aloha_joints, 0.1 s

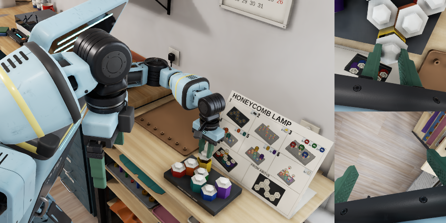R joints 11 139 53 98 -36 105 -134, 349 -254 500, 0 0 -100, 0 100 0, 110. L joints 106 45 -83 93 84 -91 100, 541 261 113, 0 0 -100, -79 61 -1, 27. Torso joints 434. Base. Camera 509 -712 927, -10 83 -55, 99 15 4
[1.844, 0.787, -1.451, 1.620, 1.473, -1.592, 1.742, 0.25, 0.186, 2.434, 0.918, 1.716, -0.621, 1.828, -2.345, 1.00, 0.434, 0.000, 0.000, 0.000]

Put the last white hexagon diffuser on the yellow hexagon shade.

[1.838, 0.787, -1.453, 1.619, 1.468, -1.586, 1.741, 0.19, 0.186, 2.434, 0.918, 1.716, -0.621, 1.828, -2.345, 1.00, 0.434, 0.000, 0.000, 0.000]
